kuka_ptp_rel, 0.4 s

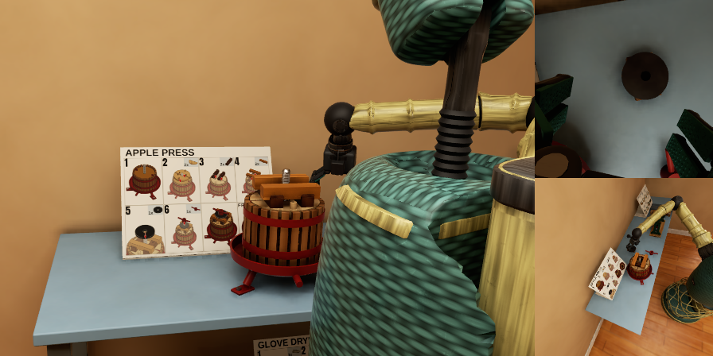R joints 131 60 52 113 -91 -84 -85, 707 -405 164, 20 -23 -95, -74 -67 1, 112. Torso joints 483. Camera -387 574 591, 80 -54 -26, -55 -83 5

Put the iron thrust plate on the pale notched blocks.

PTP_REL {A1 -0.96, A2 7.33, A3 -5.46, A4 4.05, A5 -16.29, A6 9.23, A7 -10.29}
